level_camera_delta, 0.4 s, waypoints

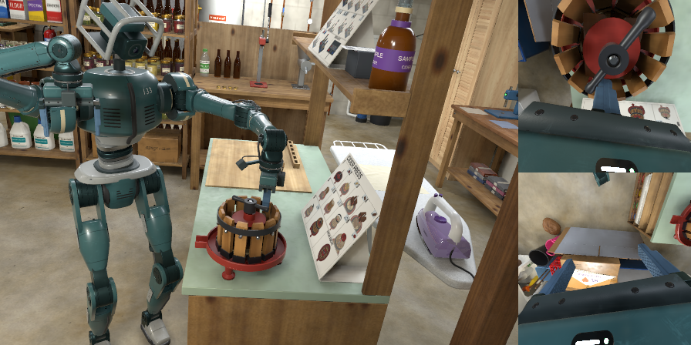R -450 389 1035, 0 100 0, 94 0 34, 110. L 75 596 1093, -1 100 -1, 10 1 99, 0. Base. Camera 798, 4 41 91, 100 -9 0

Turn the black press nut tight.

R500500500500500500500 L457500463499500499500 B500500500
